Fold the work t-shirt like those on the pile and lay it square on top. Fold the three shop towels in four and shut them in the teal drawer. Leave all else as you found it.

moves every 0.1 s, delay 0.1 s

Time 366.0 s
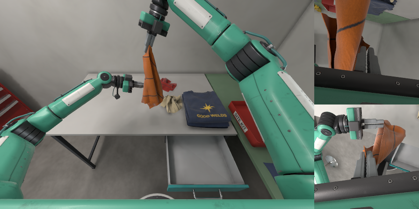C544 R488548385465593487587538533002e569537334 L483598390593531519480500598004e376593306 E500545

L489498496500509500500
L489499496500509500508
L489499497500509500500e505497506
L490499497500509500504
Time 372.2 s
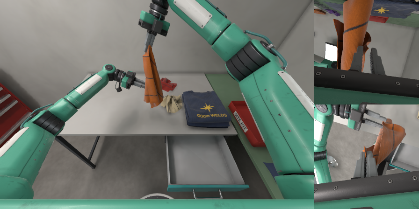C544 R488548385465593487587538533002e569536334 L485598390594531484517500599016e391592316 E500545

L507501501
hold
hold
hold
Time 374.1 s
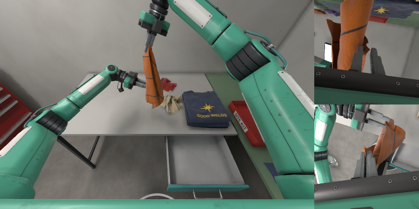C544 R488548385465593487587538533002e569536334 L487599391594531484517500599016e392593317 E500545

L501498497500500501484
L501498497
L501499497
hold
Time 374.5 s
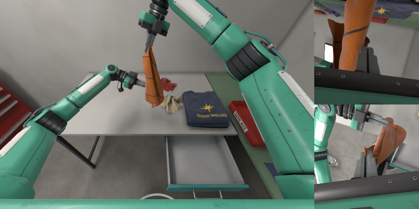C544 R488548385465593487587538533002e569536334 L487598390594531484517500599002e392593317 E500545

hold
hold
hold
hold
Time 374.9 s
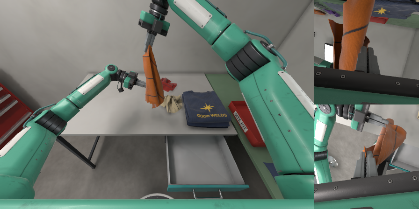C544 R488548385465593487587538533002e569536334 L487599390594531484517500599002e392593317 E500545

L501499498
hold
hold
hold
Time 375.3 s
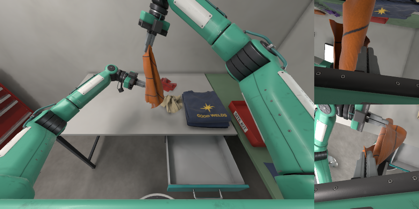C544 R488548385465593487587538533002e569536334 L487599390594531484517500599002e392593317 E500545

hold
hold
hold
hold
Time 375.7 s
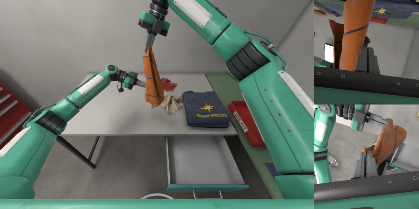C544 R488548385465593487587538533002e569536334 L487599390594531484517500599002e392593317 E500545

hold
R501499498500503500500 L497499498501500501500
R501499497500506500500 L492499497501499503500
R502500497500508499500e505498499 L488498497501499505500
R502501496499509499500 L487498496502499507500
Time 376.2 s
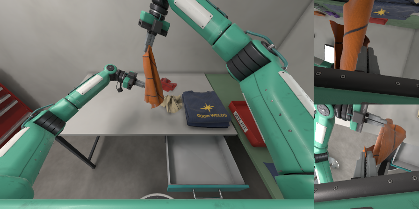C544 R488548385464593488588538529002e570537334 L486599390593533485516500599002e390592316 E500545

R501501496499512499500 L484498496502498509500
R501502496499514499500 L481498496502498509500e486485497
R501503496499516498500 L478498496502498510500e485483496
R501504496499517498500 L477497495502498511500e486484496
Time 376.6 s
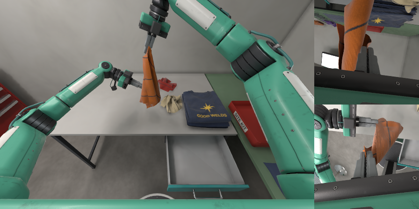C544 R488549384464593493592536513002e573536334 L478598389589544488514499599002e384587314 E500545

R501505496499517498500 L477496494502498512500e486484495
R501505495498517498500 L477495495503498512500e487484495
R501505496498518498500 L477495495503498511500e488483496
R500506496499518498500 L478495494502498511500
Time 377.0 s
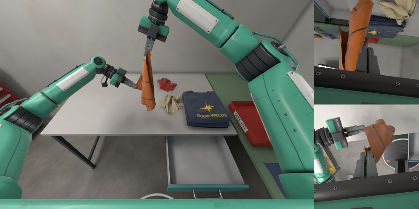C544 R488552383467594500594533488002e577536333 L468597387581559493511497599002e377580311 E500545

R500507496499518498500 L477494495502498512500
R500507496499517499500 L478494495502498512500
R500507496499517499500 L479493495503497511500
R499508496498518498500 L479493494503497511500
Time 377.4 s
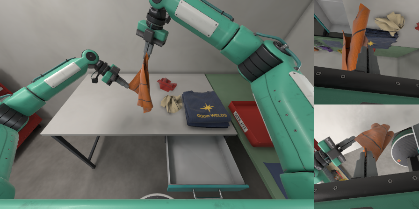C544 R488555382470595507588530464002e579537333 L458595385570572497508496600002e371573309 E500545

R498508496498518498500e497497500 L479492494502498512500
R498508496499517498500 L479491495502498512500
R499509497499517498500 L481491494502498512500
R498510496499518498500 L481492494503498511500
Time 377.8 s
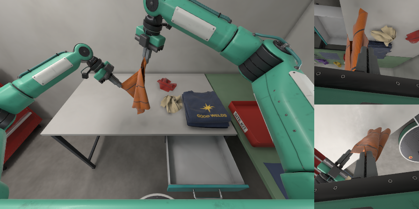C544 R487559381475596512576527441002e578536333 L448593383557582502505494600002e367567306 E500545

R497510496499518498500 L481491495503498511500
R496510497499517498500 L481490494502497511500
R496510496498517498500 L481489494502497512500
R496511496499518498500 L482490494502498512500e498485499
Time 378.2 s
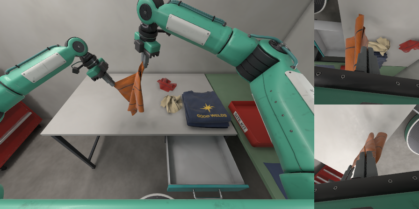C544 R485564380482597516559524423002e576536334 L440589381542590507503491600002e364562303 E500545

R496511497499518498500e491499500 L483489494503498511500
R495512497499517499500e489499501 L483488494503498511500
R494512496499517499500 L483488494503497512500
R494512496499517498500 L485489494502497512500
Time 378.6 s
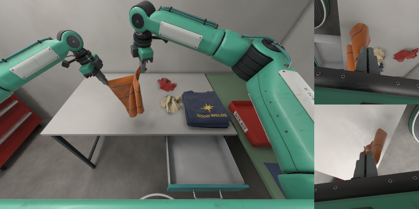C544 R482569379489598518537521410002e572535334 L431585379526596512501487599002e362556301 E500545

R494512497499517498500 L486489495502498511500
R494511497499515499500 L488489495502498510500
R494510498499513499500 L490490495502498508500
R495508498499511499500 L492491495501499507500
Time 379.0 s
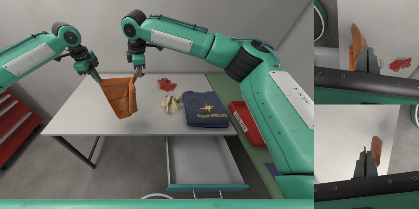C544 R479574378496598518515519403002e567536334 L425580377510598515500484599002e362552301 E500545

R496506498499509499500 L493493496501499506500
R498504498500507499500 L496494497501499505500
R500502498500504500500 L498496498
hold
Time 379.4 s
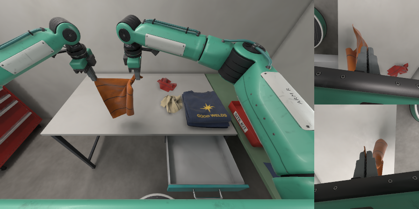C544 R477578378500598518502518402002e563537335 L422578376501599517500483599002e362550300 E500545

hold
hold
hold
hold
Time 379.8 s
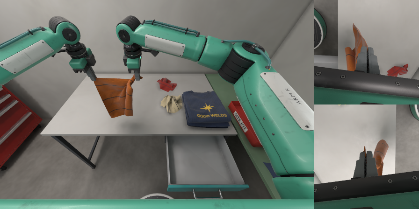C544 R477578378500598517501517402002e563537335 L421577376500599517500483599002e362550300 E500545

hold
hold
hold
hold
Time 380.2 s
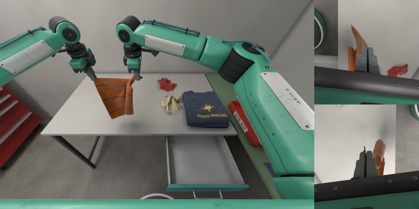C544 R477578378500598517501517402002e563537335 L421577376500599517500483599002e362550300 E500545

hold
hold
hold
hold
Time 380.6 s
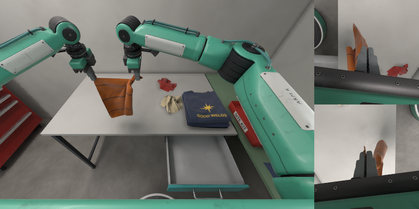C544 R477578378500598517501517402002e563537335 L421577376500599517500483599002e362550300 E500545

hold
hold
hold
hold
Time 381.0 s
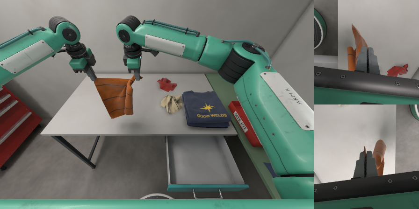C544 R477578378500598517501517402002e563537335 L421577376500599517500483599002e362550300 E500545

hold
R501499499 L501499499
R501500500502499501500 L500499500
R501501502505497502500 L499500502
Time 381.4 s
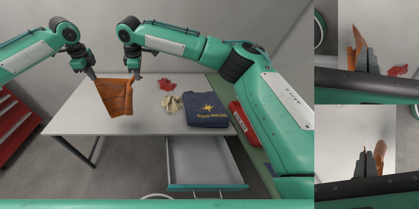C544 R477578378500598517501517402002e563537335 L421577376500599517500483599002e362550300 E500545

R501501504508495503500 L499500503499500500500
R501501506511494505500e514501500 L498500505
R501502507513494506500 L497501506499500500500
R501502508513493506500 L497501506498500501500
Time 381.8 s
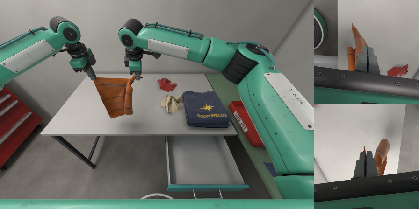C544 R477579380494596528506528404002e567538335 L420578378501599516500484599002e362550301 E500545

R500502508514492506500 L496501506498499501500
R500502508514492506500 L496501506498499500500
R501502507514493506500 L496501506
R501502507514492506500 L497501506499500500500
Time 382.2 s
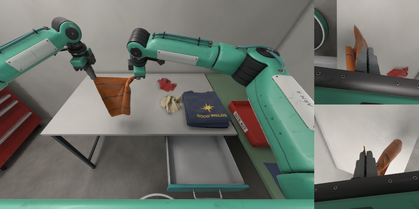C544 R476580384482587545513548413002e575540334 L418579381500599512499488599002e364550303 E500545

R500501507514492506500 L497501506498500501500
R500501507514492506500 L497501506498500501500
R501501507514492506500 L496501507498500500500
R500500507514492506500e517510497 L496501507
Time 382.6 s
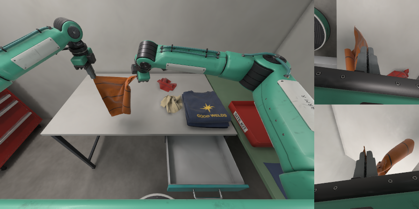C544 R476582387469574559518566427002e583545334 L416580384500600510499490600002e366550305 E500545

R500501506514493506500e516512497 L496500506499500500500
R500500506514493506500e516517497 L496500506498500501500
R501500506514492506500 L496501506
R501501506514492506500 L497501506498499501500
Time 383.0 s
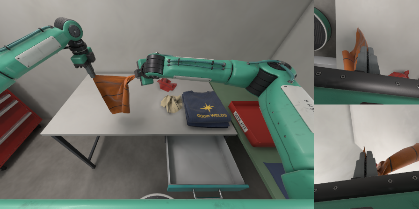C544 R475582391456558568519581444002e590550333 L414580387500600507500493600002e368550307 E500545

R501501506514492506500 L496501506
R501500505514492506500 L496500507498500500500
R502499505514493506500 L496501506
R502500505514493506500 L496501506499500500500
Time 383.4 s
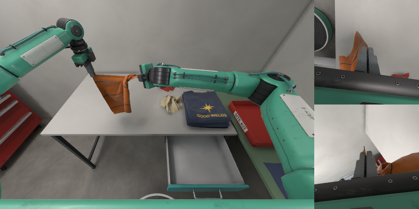C544 R474583393443539572517592464002e596560331 L412581391500600504499496600002e370550309 E500545

R502500505513493506500 L495501506499499501500
R503500505512493505500 L496500505498499501500
R504499504510495504500 L496500504
R504500502507497503500 L496499503
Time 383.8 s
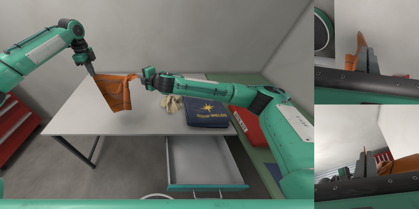C544 R474583396433521571512598483002e600571328 L411582394500600501499499600002e372550311 E500545

R503499501504498502500 L497499501500500501500
R504499500
hold
hold
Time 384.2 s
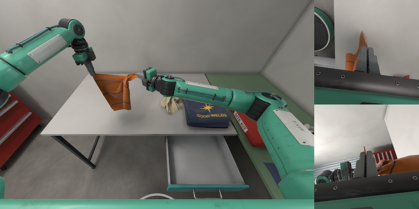C544 R474583396429514569510599490002e600577327 L411583395501600500500500600002e373550312 E500545

hold
hold
hold
hold
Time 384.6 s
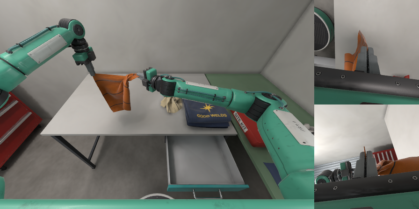C544 R474583396429514569510599490002e600577327 L411583395501600501500499600002e373550312 E500545

hold
hold
hold
hold
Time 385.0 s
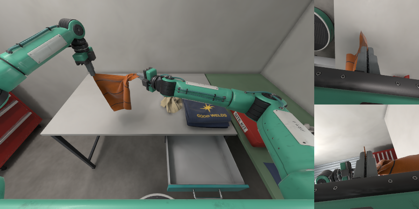C544 R474583396429514569510599490002e600577327 L411583395501600501500499600002e373550312 E500545

hold
hold
hold
hold
